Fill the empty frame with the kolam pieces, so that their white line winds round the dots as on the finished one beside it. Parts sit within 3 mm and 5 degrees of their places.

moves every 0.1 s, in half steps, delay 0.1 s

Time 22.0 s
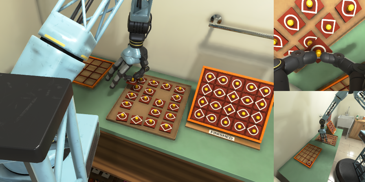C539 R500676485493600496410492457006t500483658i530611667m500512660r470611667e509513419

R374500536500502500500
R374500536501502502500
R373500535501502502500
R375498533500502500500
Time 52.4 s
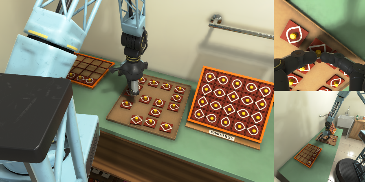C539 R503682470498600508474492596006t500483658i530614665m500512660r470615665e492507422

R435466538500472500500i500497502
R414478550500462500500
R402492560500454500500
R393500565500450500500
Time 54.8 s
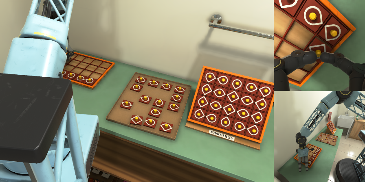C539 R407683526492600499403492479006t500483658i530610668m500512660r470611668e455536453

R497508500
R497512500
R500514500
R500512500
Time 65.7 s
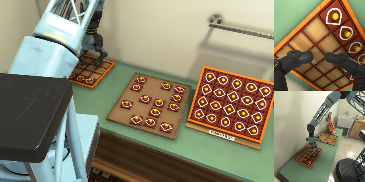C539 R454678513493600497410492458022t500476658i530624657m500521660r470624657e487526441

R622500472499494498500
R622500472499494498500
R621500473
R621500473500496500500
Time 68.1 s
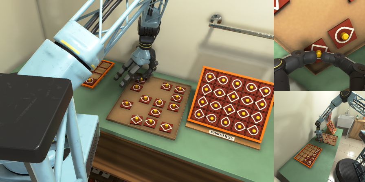C539 R515688500494600496414493450006t500483659i530624657m500513661r470625657e521533425

R500498500i500493506r500493506
R500494500t500503498m500496498r500493506
R500482500t500503499m500496499r500495504
R497472500i500502498r500495503
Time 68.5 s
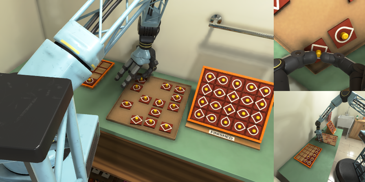C539 R515687500494600496414493450006t500483658i530615665m500512660r470619662e521532425

R487468503
R473470504i500503497r500496503
R451466509498498501500r500497502
R429464514
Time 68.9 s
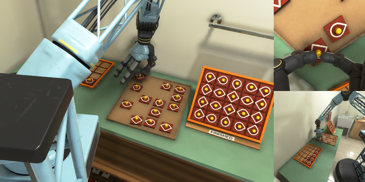C539 R512681501494600496414493450005t500483658i530612668m500512661r470614665e519528424

R403476520500498500500
R384492523
R377500524500498500500
R377500524
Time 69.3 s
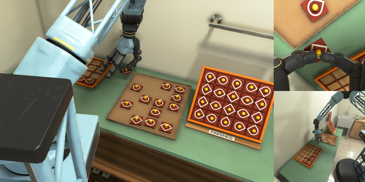C539 R492676504494600496414492449005t500483658i530611668m500512661r470611667e509524428

R378500522500498500500
R377500524
R377500524500498500500
R380500524
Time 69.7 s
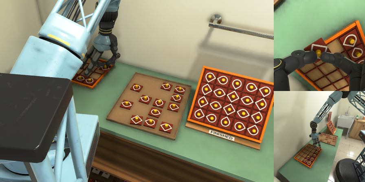C539 R466676509494600496415493448005t500483658i530611668m500512661r470611667e494523436

R386506522501498502500
R397512520
R417522516500498503500
R439528511
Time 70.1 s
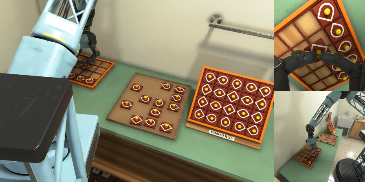C539 R441678514494600496415493447005t500483658i530611668m500512661r470611667e480526443

R464524506500498500500
R480516504
R491508502
hold
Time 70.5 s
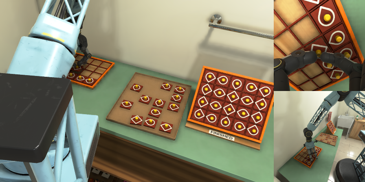C539 R432683515494600495416492446005t500483658i530611668m500512661r470611667e474531448

hold
hold
R501504502501502502500
R501508502
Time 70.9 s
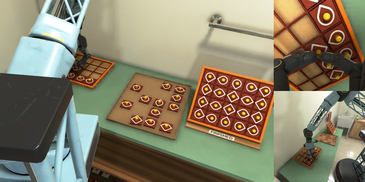C539 R431683515494600495416492446005t500483658i530611668m500512661r470611667e474531448

R501510502500502500500
R500512500
R500512500
R502510499
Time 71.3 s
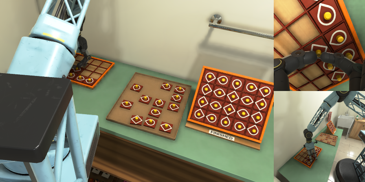C539 R431685516493600496415492447005t500483658i530611668m500512661r470611667e474532449

hold
R500502500
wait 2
R500500500t500501500i500503498m500498499
Rt500500499i500501500m500499500
R500498500t500499500m500501500
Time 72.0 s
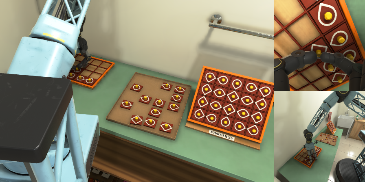C539 R431686516493600496415492447005t500483658i530611668m500512661r470611667e474533449

R500494500
R500484500t500498500i500498501m500502500
R503474497t500496500i500506496m500505500r500506496
R512474493t500493500i500510493m500508500r500509493
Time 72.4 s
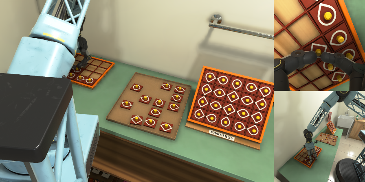C539 R431685516493600496415492447007t500482658i530611668m500513661r470611667e474532449

R525480487i500511491m500508500r500511492
R547482475500502500500t500496500i500507494r500508494
R569482461t500499500i500506495r500505496
R592486448m500501499r500502498
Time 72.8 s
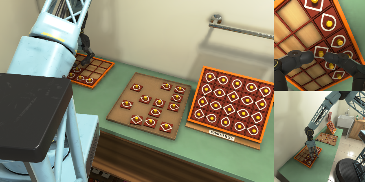C539 R437680513493600496415492448021t500476658i530621660m500521661r470622659e478527445

R608496439500502500500
R616500436
R614500434500502500500r500501499
R614500434
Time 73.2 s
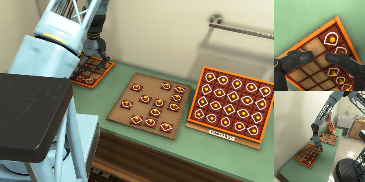C539 R459679501493600497415493449022t500476658i530625657m500522660r470624657e491520435

R617500435497504500500
R617500435
R616500436500502500500
R616500436500502500500
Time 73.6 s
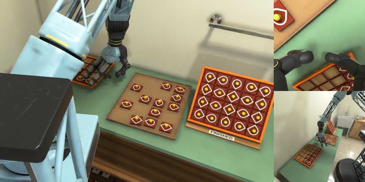C539 R484678487493600496414492450022t500476658i530625657m500522660r470625657e505516423

R616500433
R616500433499504498500
R613500436
R607502441
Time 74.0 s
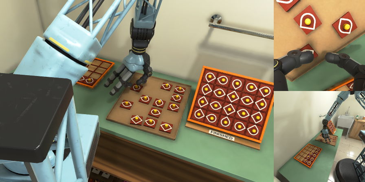C539 R509678473493600497413492452022t500476658i530625657m500522660r470625657e519514410

R598508446500502500500
R580512455
R559514467
R535514479
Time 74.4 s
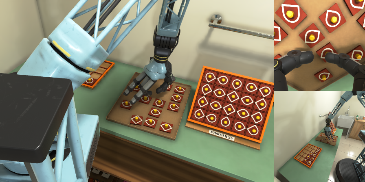C539 R530680461493600497412492453022t500476658i530624657m500522660r470625657e530515399

R517512489
R507506496
hold
hold
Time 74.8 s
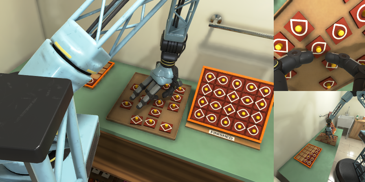C539 R536682458493600497412492453022t500476658i530624657m500522660r470625657e533517397

R498498501
hold
hold
R497512500t500504500m500497500
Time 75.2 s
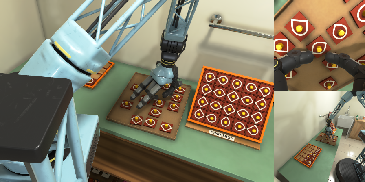C539 R536682458493600497412492453022t500476658i530624657m500522660r470625657e533517397

R497524500t500505500m500495500
R497528500
R498522501t500504500m500495500
R499512498t500503500m500495500
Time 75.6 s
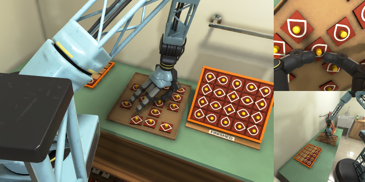C539 R535687458493600497412492453014t500481658i530624657m500517660r470625657e533519399

R500504500t500503500m500495500
R500500500t500504499m500495500
Rt500504499m500495500
Rt500500499m500499499
Rt500501499i500498502m500497498r500496504
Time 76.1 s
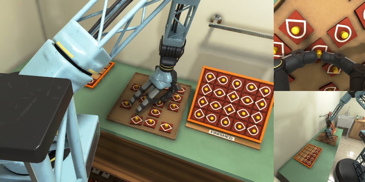C539 R535688458493600497412492453006t500484658i530624657m500513661r470625657e534520400

R500498500i500495504r500493506
R500494500t500502499i500494505m500496499r500493506
R500482500i500495504r500495504
R497472500i500494504m500497499r500495504
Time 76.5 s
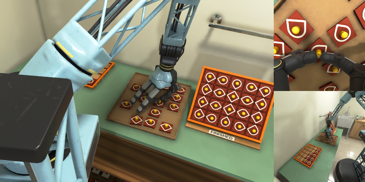C539 R535687458493600497412492453005t500483658i530619662m500512660r470618662e533520400

R487470506500506500500i500495504r500495504
R474470516500514500500i500495504
R454466530498524501500i500495503
R434464539498532501500i500498502
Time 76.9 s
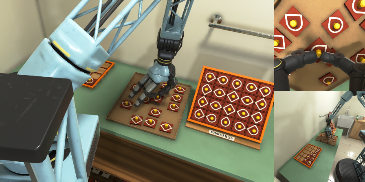C539 R531680461493600497409492460005t500483658i530614666m500512660r470614666e530515399

R411476552500542500500
R396492560500550500500i500499500r500500499
R393500565500554500500i500503498
R394500564500552500500i500504497r500499500
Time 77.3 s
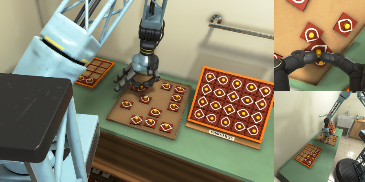C539 R512676472492600499401492492005t500483658i530611668m500512660r470612667e517510408

R396500560500550500500r500498501
R399500560500550500500
R401500559500550500500
R401498559500550500500
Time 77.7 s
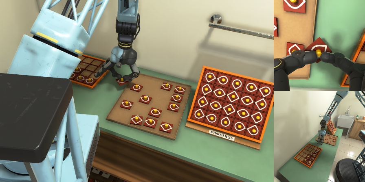C539 R489676485493600502405493531005t500483658i530616664m500512660r470611667e498509421

R399498557501550502500
R399500560501548502500
R401500559500548500500
R401504559500548500500
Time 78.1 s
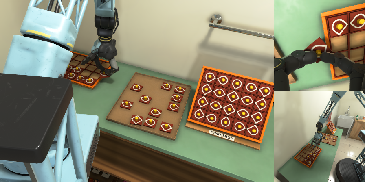C539 R468676498494600505423492563005t500483658i530617664m500512660r470611667e479510431

R401510556500548500500
R419520546502540499500
R437526536502530499500
R461526522503520500500
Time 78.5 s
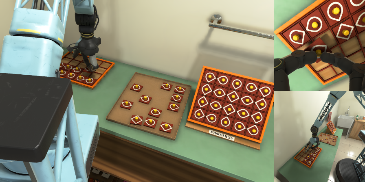C539 R448679509496600506447493585005t500483658i530617664m500512660r470611667e458514439

R482520512501510502500m500496497
R491510505501504502500
hold
hold
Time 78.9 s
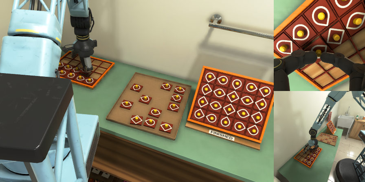C539 R444683511496600507454492589005t500483658i530617664m500512660r470611667e452518442

hold
R504504499500502500500
R506508498500504500500
R506512498500504500500
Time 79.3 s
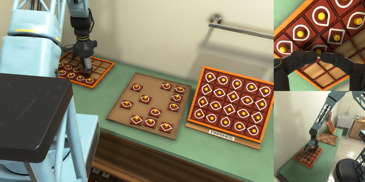C539 R444684511496600507455492589005t500483658i530617664m500512660r470611667e452518442

R504512499
R500512500500502500500
R500510500
hold
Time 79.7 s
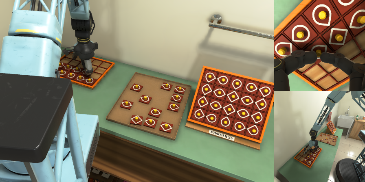C539 R445686511496600507457492590005t500483658i530617664m500512660r470611667e452520443

hold
Rt500501500m500498499
R500502497t500500501m500499500
Rt500499500m500501500
R500498500
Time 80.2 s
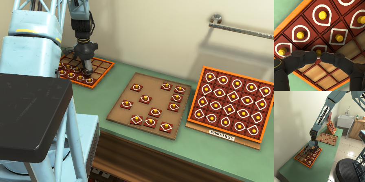C539 R445686511496600507457492590006t500483658i530617664m500512660r470611667e452520444

R500484500t500498500m500502500
R502472499t500496500i500503498m500505500r500505497
R513474494t500493500i500505496m500508500r500509494
R528480490500502497500t500495500i500506495r500510493
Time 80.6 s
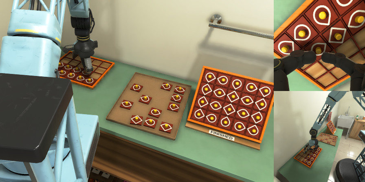C539 R445682510496600507457492590011t500481658i530617664m500515659r470613666e452518442

R552484481r500508493
R572484472502502499500i500504496r500506495
R600488461503504497500i500503497
R617496453502506496500
